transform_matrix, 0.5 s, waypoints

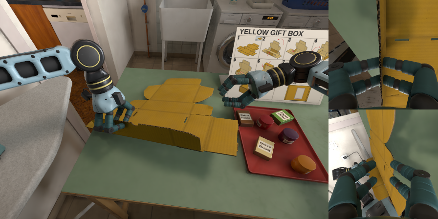R 522 -189 148, -4 87 -49, -33 -47 -82, 26, tips 19 -21 131, 19 21 131, -19 21 131, -19 -21 131. L 401 145 114, -23 -20 -95, 92 -37 -14, 0, tips 19 5 106, 19 -9 104, -19 -8 106, -19 5 106. Base. Head 2 47. Camera 133 2 492, 68 3 -73, 4 -100 0
right matrix: 0.944 -0.327 -0.041 0.522 -0.125 -0.471 0.873 -0.189 -0.305 -0.820 -0.485 0.148; gripper: 0.026; thumb: 0.019 -0.021 0.131; index: 0.019 0.021 0.131; middle: -0.019 0.021 0.131; ring: -0.019 -0.021 0.131
left matrix: 0.319 0.920 -0.230 0.401 0.908 -0.366 -0.205 0.145 -0.272 -0.143 -0.952 0.114; gripper: 0.000; thumb: 0.019 0.005 0.106; index: 0.019 -0.009 0.104; middle: -0.019 -0.008 0.106; ring: -0.019 0.005 0.106
base: 0.000 0.000 0.000
head: 0.038 0.821

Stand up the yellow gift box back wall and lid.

right matrix: 0.954 -0.292 -0.063 0.533 -0.077 -0.445 0.892 -0.159 -0.288 -0.846 -0.448 0.094; gripper: 0.025; index: 0.019 0.020 0.131
left matrix: 0.318 0.919 -0.232 0.401 0.907 -0.366 -0.207 0.145 -0.275 -0.144 -0.950 0.114; thumb: 0.019 0.002 0.104; index: 0.019 -0.002 0.099; middle: -0.019 0.004 0.095; ring: -0.019 -0.006 0.096
